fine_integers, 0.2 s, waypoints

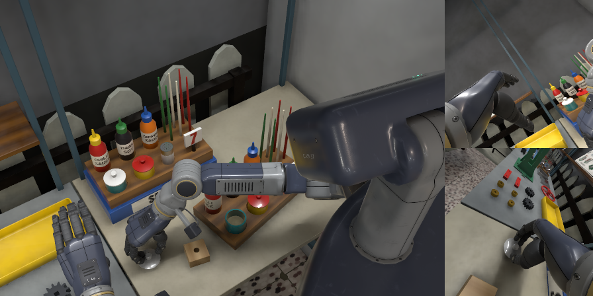R 489 -36 33, 0 0 -100, 50 87 0, 26, tips 15 24 124, 23 68 126, 6 62 126, -10 40 66, -21 39 59. L 508 80 254, 75 -44 -50, -43 25 -87, 96, tips 15 12 123, 21 -106 124, 4 -106 125, -13 -107 122, -28 -104 102. Base. Camera 2 336 1070, 39 -54 -75, -81 -59 0
48894,-3638,3263,8113,30346,57,2638,1514,2350,12448,2341,6778,12590,626,6199,12566,-953,4042,6560,-2149,3934,5916,50753,7996,25436,-11762,20420,-11820,9600,1504,1204,12307,2110,-10571,12422,400,-10625,12529,-1254,-10687,12156,-2815,-10439,10221,0,0,0

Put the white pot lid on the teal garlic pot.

48949,-3571,3061,8075,30292,60,1640,1513,2856,12448,2341,6080,12590,626,5599,12567,-954,4014,6510,-2134,3932,5889,50736,7987,25441,-11758,20422,-11811,9600,1504,1198,12309,2110,-10565,12424,400,-10619,12530,-1254,-10689,12155,-2815,-10437,10222,94,19,1
